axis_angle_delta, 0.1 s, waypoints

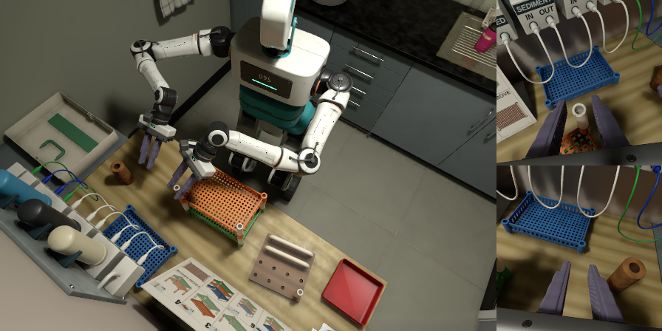R 575 -261 187, 70 -4 -71, -4 -100 1, 28. L 626 -81 240, 63 -32 -71, -46 -89 0, 40. Base. Camera 862 312 1163, -42 -22 -88, -48 88 1

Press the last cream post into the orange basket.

right position: 0.0 0.0 0.0
left position: -0.6 1.3 2.9; rotation: 0.35 0.94 -0.06 0.5
base: 0.0 0.0 0.0
